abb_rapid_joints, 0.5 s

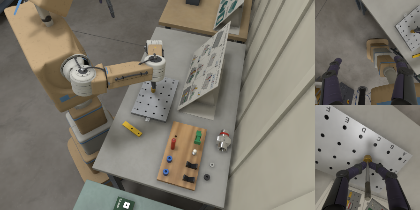R joints 80 15 -103 79 -73 -6 88, 401 -164 76, 0 0 -100, 40 92 0, 2, tips 0 -9 146, 0 9 146. L joints 135 28 -107 108 -84 39 -104, 347 218 396, 0 0 -100, 0 -100 0, 126, tips 0 75 146, 0 -74 147. Torso joints 667. Base. Camera -55 -905 1207, 30 46 -84, 84 -55 0
T_ROB_R: MoveAbsJ [80.2,15.0,-103.0,79.2,-72.9,-6.5,87.9], vmax, fine, tool0;
T_ROB_R: g_MoveTo 1.9;
T_ROB_R: Set_thumb [0.0,-9.2,145.9];
T_ROB_R: Set_index [0.0,9.3,146.1];
T_ROB_L: MoveAbsJ [135.2,27.5,-106.7,107.6,-83.7,39.1,-103.7], vmax, fine, tool0;
T_ROB_L: g_MoveTo 126.1;
T_ROB_L: Set_thumb [0.0,74.6,146.0];
T_ROB_L: Set_index [0.0,-74.0,146.6];
Set_torso [667.1];
Set_base [0.0,0.0,0.0];

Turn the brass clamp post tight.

T_ROB_R: MoveAbsJ [81.0,15.2,-103.9,80.0,-72.1,-5.9,132.6], vmax, fine, tool0;
T_ROB_R: g_MoveTo 6.5;
T_ROB_R: Set_thumb [0.0,-12.8,145.8];
T_ROB_R: Set_index [0.0,12.4,146.3];
T_ROB_L: MoveAbsJ [135.5,27.4,-106.7,107.3,-84.0,39.5,-104.0], vmax, fine, tool0;
Set_torso [664.3];
Set_base [0.1,0.0,0.0];
